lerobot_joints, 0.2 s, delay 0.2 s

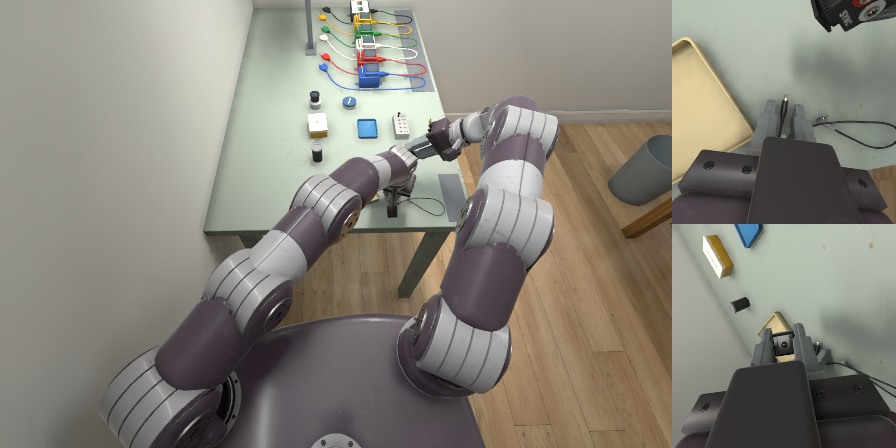R joints 33 56 20 53 -127 -67 147, 581 -337 97, 36 64 -68, -33 -59 -73, 25. L joints -48 79 -3 47 -11 38 26, 511 -274 18, 32 -18 -93, -50 -87 -1, 20. Torso joints 600. Camera 10 -16 740, 51 -9 -86, -19 -98 0
{"right_j1.pos": 33.3, "right_j2.pos": 56.3, "right_j3.pos": 19.8, "right_j4.pos": 53.2, "right_j5.pos": -127.4, "right_j6.pos": -67.1, "right_j7.pos": 146.7, "right_grip.pos": 26, "left_j1.pos": -48.1, "left_j2.pos": 78.5, "left_j3.pos": -3.2, "left_j4.pos": 46.7, "left_j5.pos": -11.2, "left_j6.pos": 37.9, "left_j7.pos": 25.6, "left_grip.pos": 21, "t1.pos": 599.9}

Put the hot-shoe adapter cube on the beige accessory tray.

{"right_j1.pos": 33.3, "right_j2.pos": 56.2, "right_j3.pos": 19.8, "right_j4.pos": 53.2, "right_j5.pos": -127.4, "right_j6.pos": -67.0, "right_j7.pos": 146.7, "right_grip.pos": 15, "left_j1.pos": -48.2, "left_j2.pos": 76.5, "left_j3.pos": -2.6, "left_j4.pos": 48.8, "left_j5.pos": -11.4, "left_j6.pos": 37.3, "left_j7.pos": 26.0, "left_grip.pos": 21, "t1.pos": 600.0}
